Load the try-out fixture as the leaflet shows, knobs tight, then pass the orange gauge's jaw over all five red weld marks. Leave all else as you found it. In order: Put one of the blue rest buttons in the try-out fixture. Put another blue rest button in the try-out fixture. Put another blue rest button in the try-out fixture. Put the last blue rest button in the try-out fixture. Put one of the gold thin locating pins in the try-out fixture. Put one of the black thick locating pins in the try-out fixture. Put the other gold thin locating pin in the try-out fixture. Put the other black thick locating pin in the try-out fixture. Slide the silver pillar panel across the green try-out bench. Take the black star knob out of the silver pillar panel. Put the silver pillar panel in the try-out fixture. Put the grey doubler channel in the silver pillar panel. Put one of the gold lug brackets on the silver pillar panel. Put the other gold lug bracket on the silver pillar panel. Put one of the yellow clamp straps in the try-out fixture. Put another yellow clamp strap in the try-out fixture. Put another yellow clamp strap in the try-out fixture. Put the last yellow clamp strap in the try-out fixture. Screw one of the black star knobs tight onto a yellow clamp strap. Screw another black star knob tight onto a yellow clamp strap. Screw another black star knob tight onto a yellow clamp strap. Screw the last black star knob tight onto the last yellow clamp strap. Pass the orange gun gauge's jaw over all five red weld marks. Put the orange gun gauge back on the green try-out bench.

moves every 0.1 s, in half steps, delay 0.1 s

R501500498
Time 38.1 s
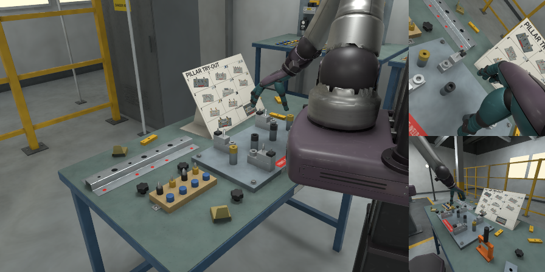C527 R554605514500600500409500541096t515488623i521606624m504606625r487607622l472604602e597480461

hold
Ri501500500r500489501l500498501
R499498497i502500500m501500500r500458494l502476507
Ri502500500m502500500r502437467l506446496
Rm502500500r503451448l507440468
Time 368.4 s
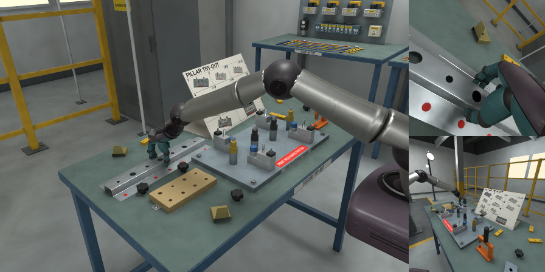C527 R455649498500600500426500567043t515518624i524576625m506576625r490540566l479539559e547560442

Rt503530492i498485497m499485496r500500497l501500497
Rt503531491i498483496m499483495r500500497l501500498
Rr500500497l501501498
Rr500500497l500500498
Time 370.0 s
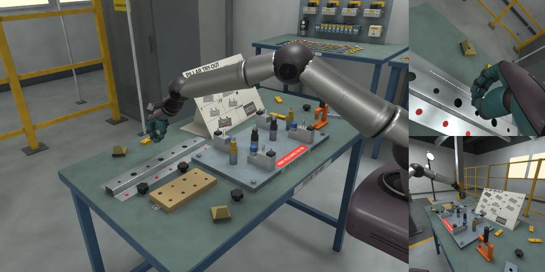C527 R456622499500600500426500567000t517550617i522558622m505555620r490543556l478542551e554547440

R517406502t498486508i501503503m501504505
Rt498490506i501501502m501502504
R504486500t500501502i500497501m500497501
Rt500505500i500495500m500495500
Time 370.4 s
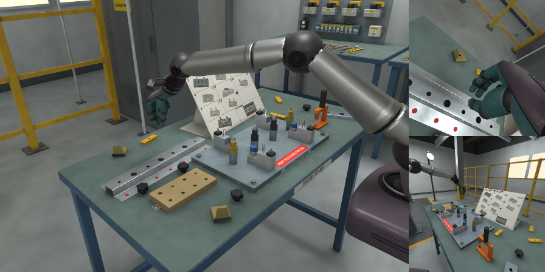C527 R458611499500600500426500567007t515537625i524560625m506558626r490540566l479539560e557543440

Rt500506500i500495500m500494500
Ri500494500m500494500
R503506499t500490500i500506500m500509500
R501530498t500476500i500520500m501525501
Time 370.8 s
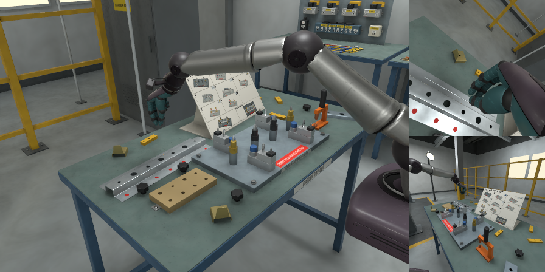C527 R458610499500600500426500567000t515540625i524555626m506554626r490540566l479539560e557543440

R498564499t500467500i501528500m500528500
R495602497500498500500i500520500
R492624498t500487499i500513499m499512498
R493622496m500506499
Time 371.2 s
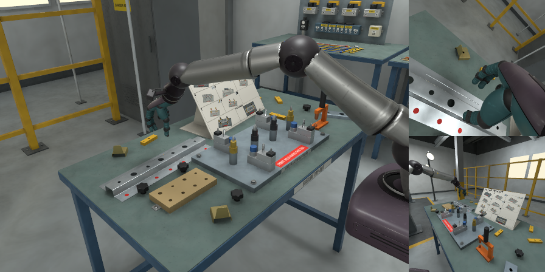C527 R457624499500600500425500567059t515509625i524583626m506583626r490540566l479539560e554548440

R495600497
R497562496
R501530498
hold
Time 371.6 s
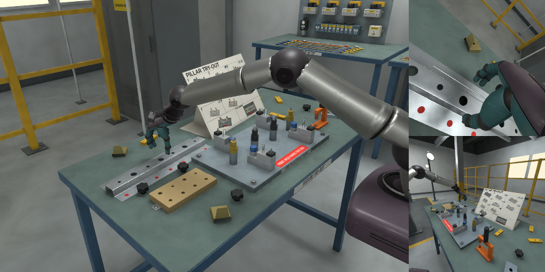C527 R456636498500600500425500566063t515508624i524586625m507586625r490540566l479539560e551553441

hold
hold
R503524499t500503500i500497500m500498500
R503548499t500505500
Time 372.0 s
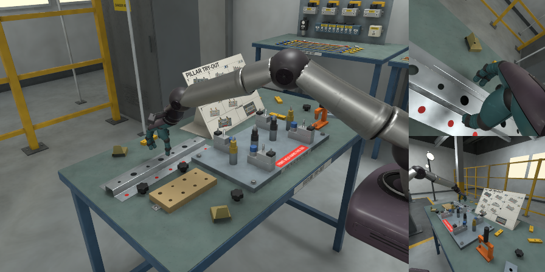C527 R456637498500600500425500566062t515508624i524586625m507586625r490540566l479539560e551553441

R503566499500498500500t500510500i499495500m500496500r500501498l500500498
R502566501t500503500i499498500m500498500r500501500l500500499
R502550501t501512499i499493500m500493499r500500499l500500499
R503530499t500503500i500495500m500495500r500500501l500500501
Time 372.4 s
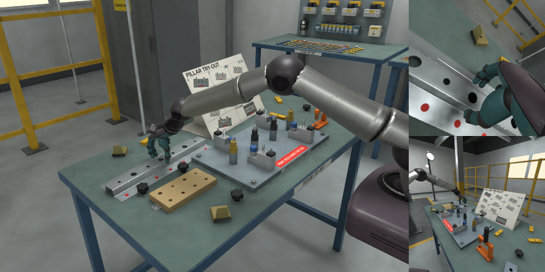C527 R456647498500600500425500566049t515517624i523581625m507581625r490541565l479539558e548558442

R503514499t500503500i501495500m500496500
Rt500497500i501496500m500496500r500500501
Ri500496500m500496500
Ri500501500m500496500
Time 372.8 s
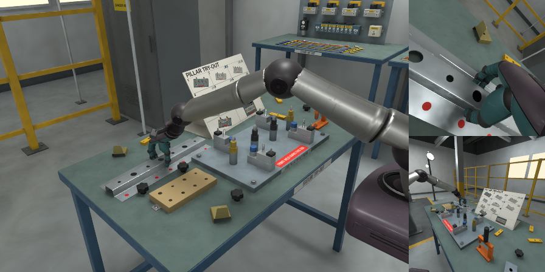C527 R455649498500600500425500566045t515516624i524575625m507575625r490540566l478539559e548559442

Rt500511499i499496500r500500499l501500499
Rt501524495i499490498m499491497r500500497l501500497
Rt502532492i498484497m499486496
Rt503529492r500500497l501500497
Rt503530491i499483496m500484495r500500497l501500498
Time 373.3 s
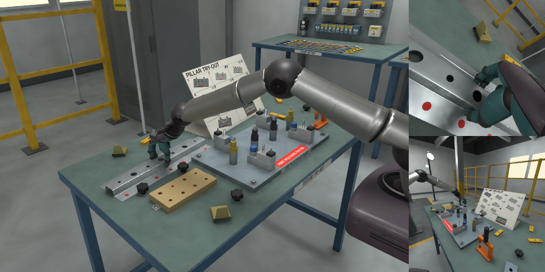C527 R455649498500600500425500566040t515520624i523575625m506575625r490540563l479539557e548559442

Rl500500498
Rt503530491r500500497l500500498
hold
Rr500501497l500501498
R503494499
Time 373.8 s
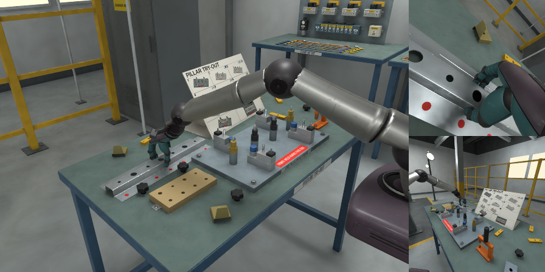C527 R456649498500600500425500566040t515520624i524575625m507575625r490540559l479539554e548559442

R503488499
R503462499r500501498l500501499
R503430499
R504380500
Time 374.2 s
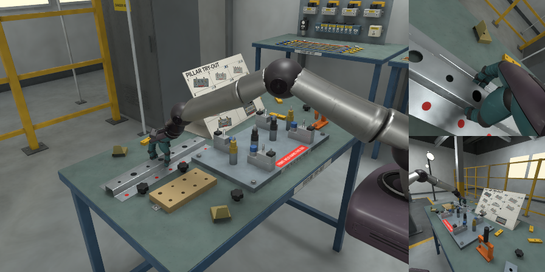C527 R456649498501600500425501566040t515520624i524574625m507575625r490541557l478541552e549558442

R506340501t503531491i498485497r499502499l500501499
R515334501t501516494i499491498m499491498
R518330505t500507498i499493499m499494500
R522356505t497484508i501504503m500504505r500497510l501497509
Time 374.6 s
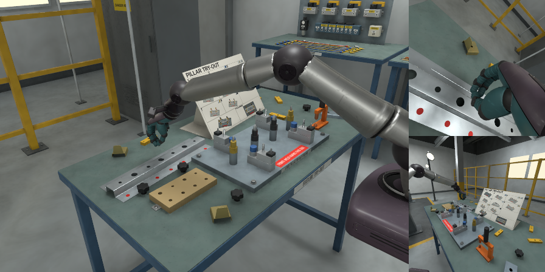C527 R456625498500600500425500566000t517550616i523558622m506557620r490543556l478542551e554547440

R519406503t498485508i501504503m501504505
Rt498489506i501502502m501502503r500498508
Rt500500502i501498501m500497501
R503494499t500504500i500496500m500496500
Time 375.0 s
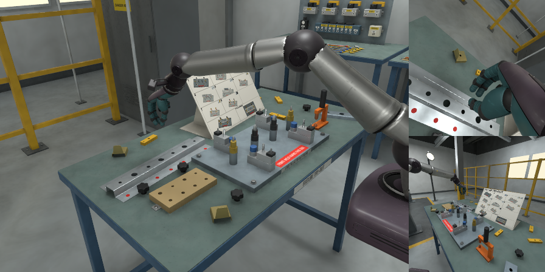C527 R458610499500600500425500566010t515536624i524561625m506560625r490540566l479539560e558543440

Rt500505500i500495500m500496500
Rt500504500i500495500m500495500
Rt500503500i500495500m500496500
R503506499t500489500i500508500m500509500
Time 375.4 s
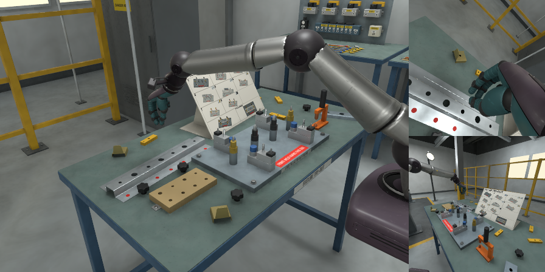C527 R458610499500600500425500566000t515541624i524555626m506553625r490540566l479539560e558542440

R500532500t500476500i500517500m500523500
R496564498t500470500i501530500m500528500
R493604496500498500500t500476500i500523500
R491626495m500512500
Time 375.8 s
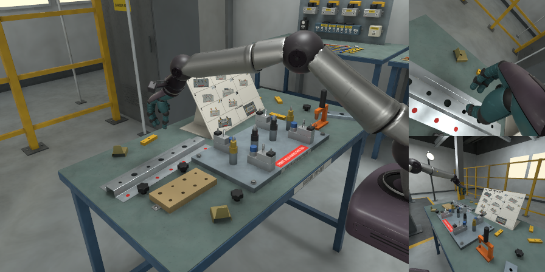C527 R458616499500600500425500566047t515516625i524578626m506578625r490540566l479539560e556545440

R491624495
R493602496
R496562498
hold
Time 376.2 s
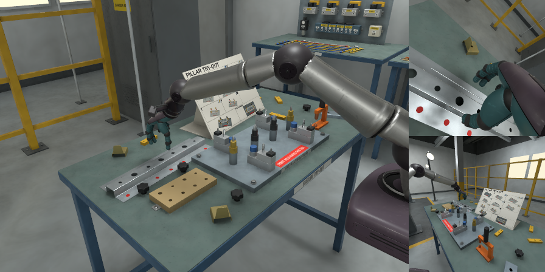C527 R456634498500600500424500565064t515507625i524586626m506586625r490540566l479539560e551552441

hold
R503502499
R503500499
hold
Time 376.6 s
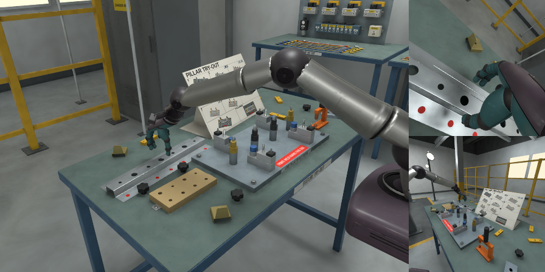C527 R456637498500600500424500565064t515507625i524586626m506586625r490540566l479539560e551553441

R503504499t500502500m500499500
R503526499t500508500i500497500m500496500r500500499l500501499
R503550499500498500500t500502500i500499500m500499500r500500501l500501500
R503566499t500509500i500495500m500496500r500500499l500500499
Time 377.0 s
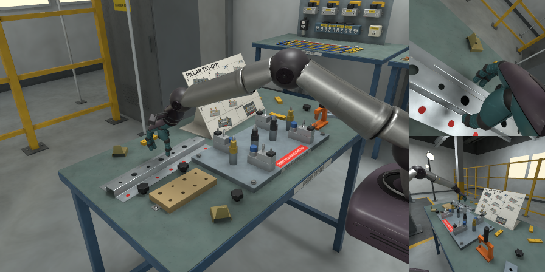C527 R456639498500600500424500565058t515511625i524584626m506584625r490540565l479539559e550554442

R502564501t500504500m500495500r500500501l500500501
R503548499i500495500
R502526501t500503500i500495500m500495500
R503510499t500503500i500495500m500495500
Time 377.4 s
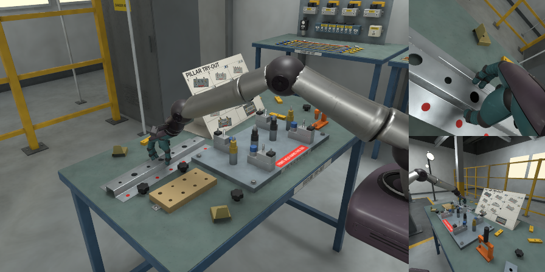C527 R456648498500600500423500564048t515516625i524579626m506579625r490540566l478539560e548559443

Rt500504500i500494500m500495500
Rt500499500i500494500m500498500
Rt500508499i499496499m500496499r500500499l501500499
Rt501521496i499491498m500491497r500500497l501500497
Rt502532491i498485496m499485495
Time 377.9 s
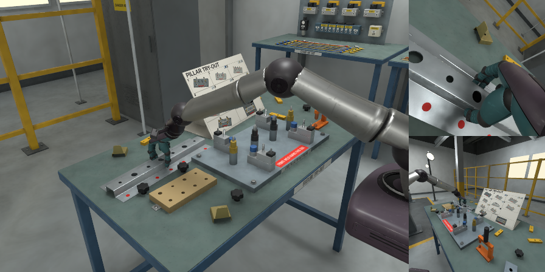C527 R456649498500600500423500564041t515519624i524575625m506575625r490540565l479539559e548559443

Rr500500497l501500497
Rt503531490i498483496m499483495r500500497l501500497
Rr500500497
Rr500500497l500500498
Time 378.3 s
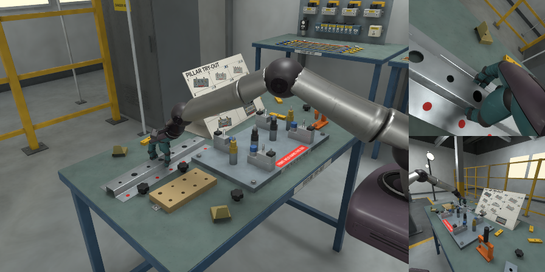C527 R456649498500600500423500564040t515520624i523575625m506575625r490540561l479539555e548559443

Rt503531491m500484495r500501497l500500498
hold
Rr500501498l500501498
R504494500
R504484500
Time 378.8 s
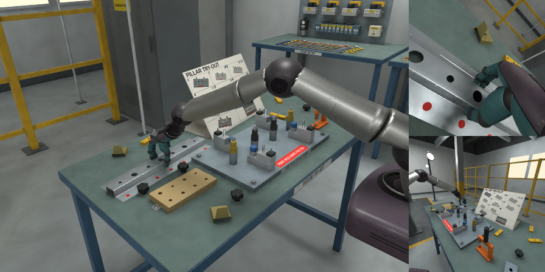C527 R456649498500600500423500564040t515520624i523575625m506575625r490541558l479540552e548559443

R504458500r500501499l500501499
R504422500
R504372502
R508334502r499501499
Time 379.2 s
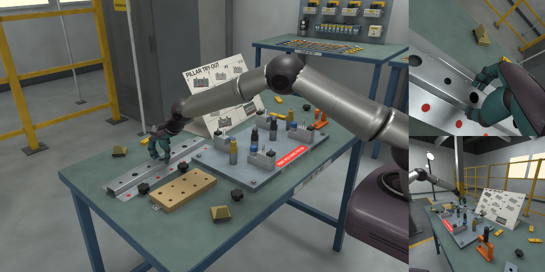C527 R456640498499600500423499564005t517542619i522562622m506562622r490542557l478541551e551554442

R515336501t501512495i500491498m500491498
R519334503t498480508i502509504m501507505r500500501l500500501
R519370503t498484508i502505503m501504505r500498510l501498508
R515418501t498488506i501502502m500502503
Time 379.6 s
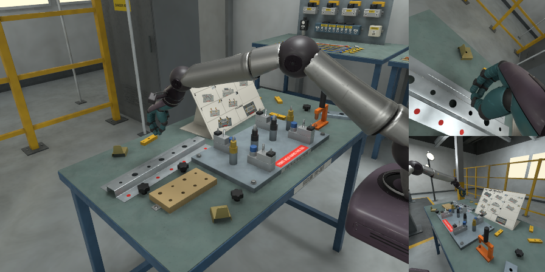C527 R458615499500600500424500564013t516536623i523564625m506563624r490541559l478540554e557544440

Rt499501502m500497501
Rt500504500i500496500m500496500
Rt500505500i500496500m500496500
R504498500t500505500i500496500m500495500
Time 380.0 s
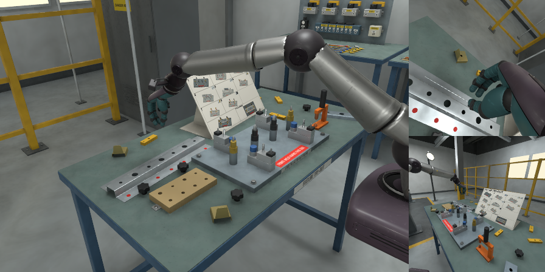C527 R458611499500600500423500564007t515537624i524560625m506558625r490540566l479539559e558542440

Ri500496500m500495500
Rt500504500i500496500m500495500
R503504499t500492500i500506500m500508500
R501528498t500478500i499514500m500519500
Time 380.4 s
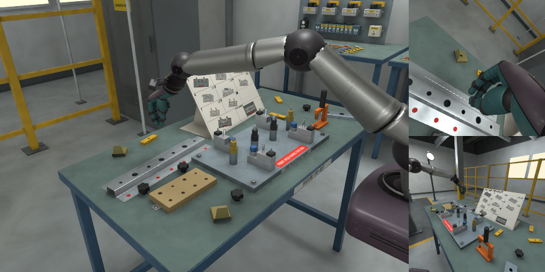C527 R458611499500600500423500564001t515540625i524557625m506555625r490540566l479539559e558542440

R496558498t500469500i500528500m500532500
R494598499t500475499i500523500m500524500
R492620498i500515500
R492622498i500505500
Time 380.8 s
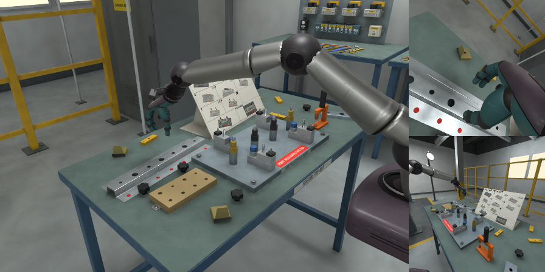C527 R457623499500600500423500564061t515509624i524585625m506586625r490540566l479539559e555547441

R495602497t500498500
R496564498
R501532498
hold
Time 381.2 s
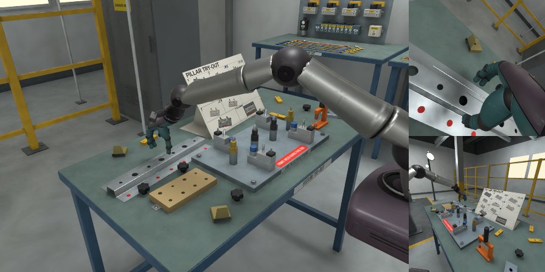C527 R456636498500600500423500564064t515507624i524586625m506586625r490540566l479539559e551552442

hold
hold
R502502501t500503500i500499500m500499500
R502522501t500505500
R502546501t500510500i500496500m500495500r500500498l500500499
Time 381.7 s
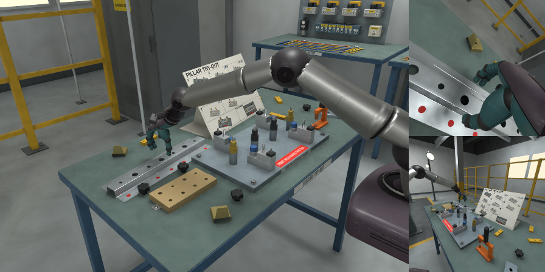C527 R456637498500600500423500564062t515508624i524586625m506586625r490540566l479539559e551553442

R502564501t500503500i500498500m500498500r500500499l500499500
R503566499t500508500i500495500m500495500r500500498l500500499
R503550499t500504500i500495500m500495500r500500501l500500501
R503530499i500495500m500495500
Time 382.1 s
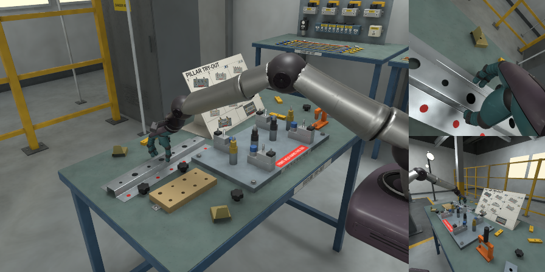C527 R456646498500600500424500564050t515517624i523581625m506581625r490540565l479539559e549558443

Rt500498500i500495500m500495500
Ri500495500m500495500
Ri500495500m500495500
R503500499t500504500i500498500m500498500
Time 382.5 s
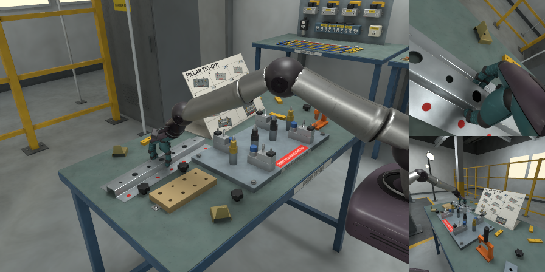C527 R456649498500600500423500564044t515516624i524575626m506575626r490540566l478539560e548559443

Rt501517498i499493499m500493498r500500498l501500498
Rt502528494i499487497m499488496r500500497l501500497
Rt503530492i499485497m499485495
Rt503531491i499482496m499483495r500500497l501500497
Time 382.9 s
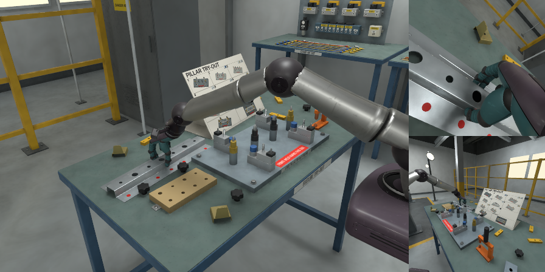C527 R456649498500600500423500564040t515519624i524574625m506574625r490540563l479539557e548559443

Rr500500497
Rl500500498
Ri498483496r500500497l500500498
hold
Rr500501497l500501498
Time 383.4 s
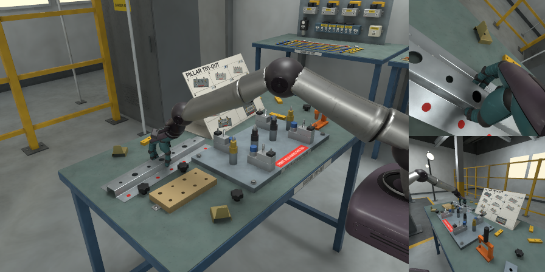C527 R456649498500600500423500564040t515519624i524574625m506574625r490540560l479539554e548559443

R504496500
R504488500
R504464500r500501499l500501499
R504432500
R504382500
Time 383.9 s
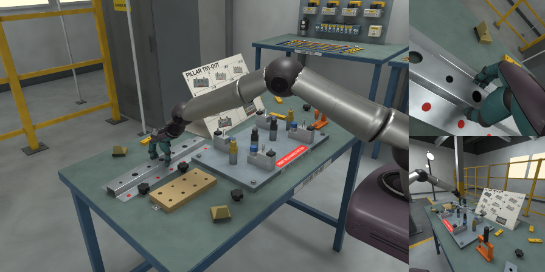C527 R456649498501600500423501564040t515519624i524574625m506574626r490541557l478541552e549557443

R506340501m500484494r500501499l500501499
R513332501t502518494i499490498m500490497
R518330505t500508498i500493499m500493499r500501499
R520356504t497485508i502504503m501504505r500498510l501497509
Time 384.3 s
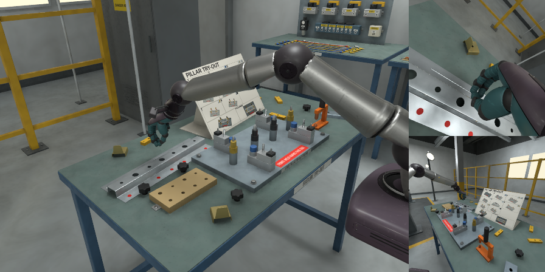C527 R457625498500600500424500564000t518549617i522558622m506556620r490542556l478542551e555546441

R519404503t498486507i501503502m501504505
Rt498491506i501501502m500502504
Rt500501502i500498501m500497501
Rt500505500i500496500m500495500
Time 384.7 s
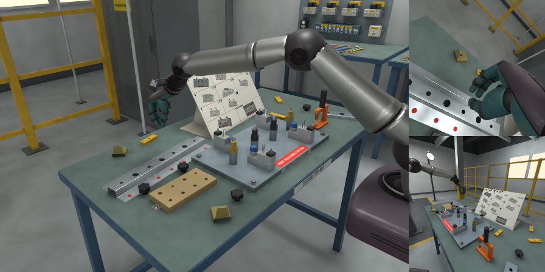C527 R459610499500600500424500564007t515537625i524560625m506558625r490540566l479539560e558542440

Rt500506500i500495500m500495500
R503506499t500490500i500506500m500508500
R501532498t500477500i499515500m500519500
R496564498t500472500i500528500m500525500
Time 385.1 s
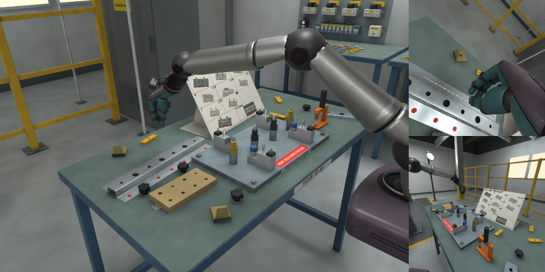C527 R459611499500600500423500564009t515536625i524560625m506559625r490540566l479539560e558542440

R493602496500498500500t500476499m500519500
R491624495i500514500m500514500
R491624495
R493600496t500498500
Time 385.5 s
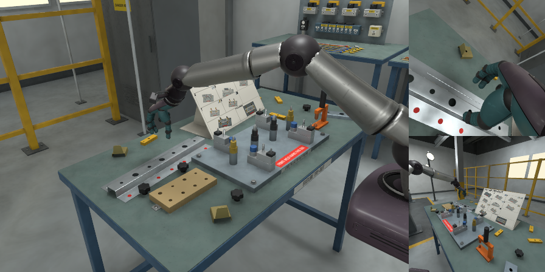C527 R457626498500600500423500564061t515508624i524585626m506584625r490540566l479539560e554549442

R496562498
hold
R503510499
hold
